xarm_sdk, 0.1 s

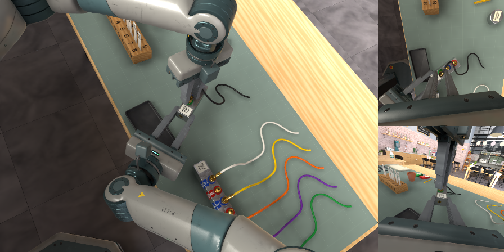R 614 215 85, 87 42 -27, 44 -90 0, 35. L 647 237 127, -1 0 -100, 100 -4 -1, 21. Camera 375 1 731, 33 26 -91, 80 -58 13
right.set_servo_cartesian([614.3, 215.1, 84.7, -179.9, -74.4, 25.8])
right.set_gripper_position(231)
left.set_servo_cartesian([646.5, 237.0, 127.1, -179.3, 0.3, 87.7])
left.set_gripper_position(138)

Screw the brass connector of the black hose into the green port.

right.set_servo_cartesian([614.2, 215.0, 85.8, -179.8, -75.0, 25.6])
right.set_gripper_position(163)
left.set_servo_cartesian([646.3, 236.7, 126.9, -179.3, 0.3, 81.9])
